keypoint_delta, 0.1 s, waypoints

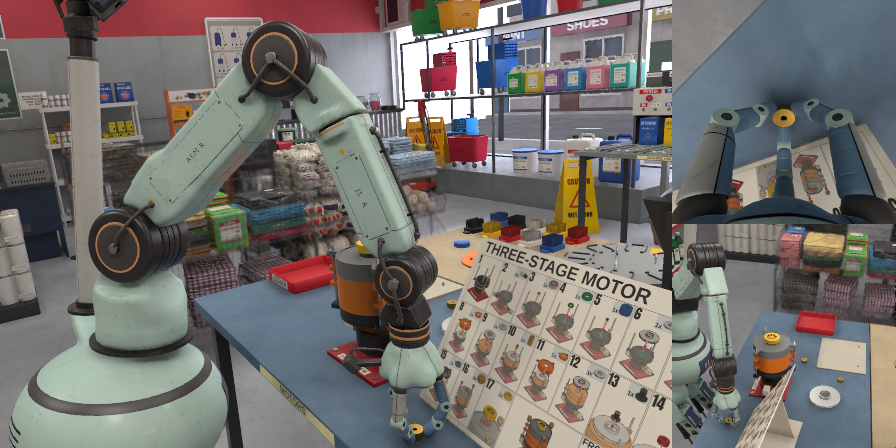R 80 510 725, 0 100 0, 55 0 84, 21, tips 0 -18 146, 16 8 147, -16 10 147. Base. Camera 1327, -2 24 97, 100 8 0

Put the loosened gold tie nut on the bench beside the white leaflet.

R500500500491500487508499514t500492500i507505500m493504500 B499500500
